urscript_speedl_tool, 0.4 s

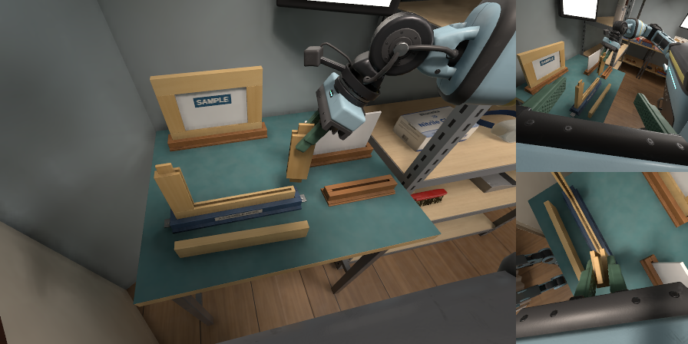R 90 296 338, -49 87 4, 8 -1 100, 18. L -344 119 90, 82 25 51, 52 1 -85, 110. Base. Head -12 49. Camera 512, 0 76 65, 100 0 0

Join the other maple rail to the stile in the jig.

speedl(in_tool([0.023, -0.017, 0.061, 0.30, 0.00, -0.56]), a=5) # right
rq_move(254) # right
speedl(in_tool([0.000, 0.000, 0.000, 0.00, 0.00, 0.00]), a=5) # left
rq_move(0) # left
set_base([0.000, 0.000, 0.000])
set_head([0.00, 0.00])
